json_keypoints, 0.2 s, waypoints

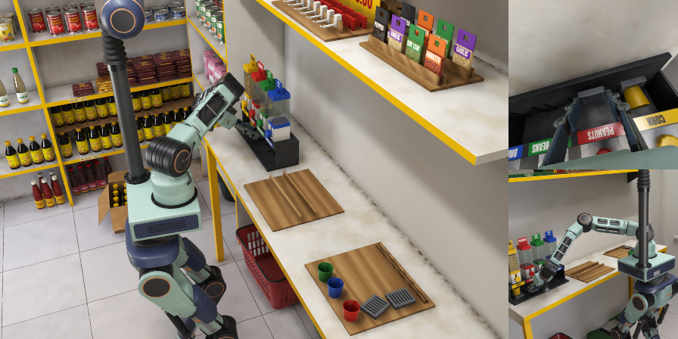R 414 579 49, 75 9 -65, -12 99 1, 55. Base. Camera -9 -1430 1226, 17 81 -56, 97 -23 -3
{"arm": {"points": [323.8, 567.3, 126.7, 418.7, 541.5, 48.5, 409.8, 615.6, 48.9]}, "base": [0.0, 0.0, 0.000]}

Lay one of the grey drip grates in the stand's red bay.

{"arm": {"points": [334.9, 569.2, 122.8, 429.2, 547.2, 44.5, 421.2, 613.7, 44.8]}}
